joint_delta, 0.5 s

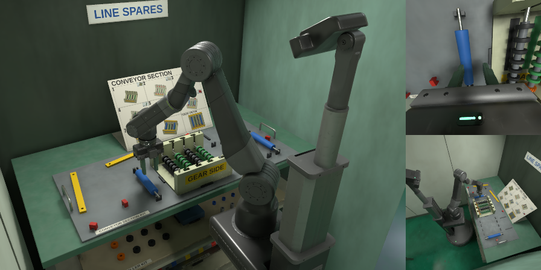R joints -40 36 94 0 50 36, 450 242 85, 0 -1 -100, 8 -100 1, 42. Torso joints 479. Base. Camera -639 606 873, 76 -42 -49, -48 -88 1

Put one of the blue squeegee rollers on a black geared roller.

R481524487504487516500 B500500500
